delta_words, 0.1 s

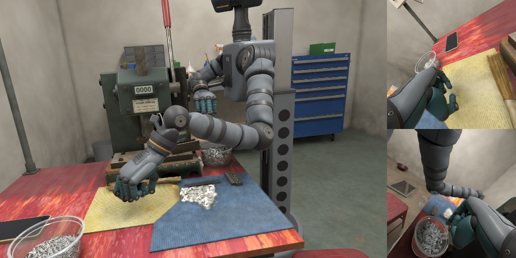R 52 207 798, 6 91 -41, 13 -42 -90, 0, tips 21 44 80, 18 45 124, 6 43 74, -10 40 66, -22 38 60. L -158 317 523, -6 100 6, 88 2 48, 5, tips 18 -33 106, 18 -62 108, 7 -43 74, -10 -40 66, -21 -39 59. Camera 344, -2 27 96, 100 7 0

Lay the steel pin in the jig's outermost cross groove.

R right 0t500500500i500502500m500500500r500500500l500500501 L right 1 down 11 cw 1 tipright 1 close 1t500500500i500500500m500500500r500500500l500500500
